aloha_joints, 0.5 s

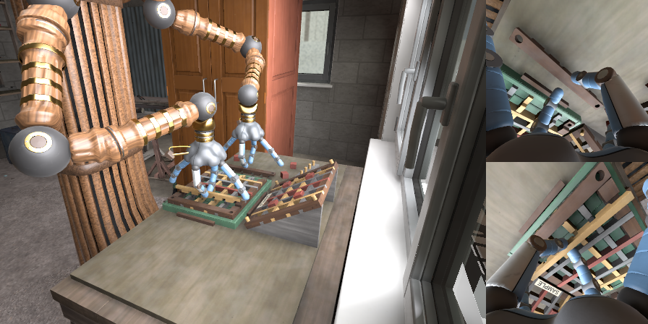R joints 64 44 -112 123 41 -100 -21, 450 -134 81, -1 0 -100, 9 100 0, 5, tips 0 -11 178, 138 0 161, 0 13 178, -140 0 161. L joints 51 75 -125 119 58 -69 -17, 485 189 65, 0 0 -100, 11 99 0, 28, tips 0 24 179, 143 0 160, 0 -24 179, -146 0 157. Torso joints 458. Base. Camera 845 -893 531, -31 87 -38, 94 33 -1
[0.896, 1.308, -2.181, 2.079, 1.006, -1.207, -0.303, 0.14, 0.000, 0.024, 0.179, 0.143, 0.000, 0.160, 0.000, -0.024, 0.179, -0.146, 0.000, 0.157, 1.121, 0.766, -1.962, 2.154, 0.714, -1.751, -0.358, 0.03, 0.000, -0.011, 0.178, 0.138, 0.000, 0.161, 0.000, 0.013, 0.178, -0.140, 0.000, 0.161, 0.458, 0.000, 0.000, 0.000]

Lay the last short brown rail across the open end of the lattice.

[0.892, 1.290, -2.195, 2.053, 0.991, -1.195, -0.311, 0.14, 0.000, 0.024, 0.179, 0.146, 0.000, 0.158, 0.000, -0.024, 0.179, -0.146, 0.000, 0.157, 1.137, 0.761, -1.966, 2.144, 0.714, -1.735, -0.356, 0.00, 0.000, 0.011, 0.161, 0.140, 0.000, 0.161, 0.000, -0.022, 0.151, -0.140, 0.000, 0.162, 0.458, 0.000, 0.000, 0.000]
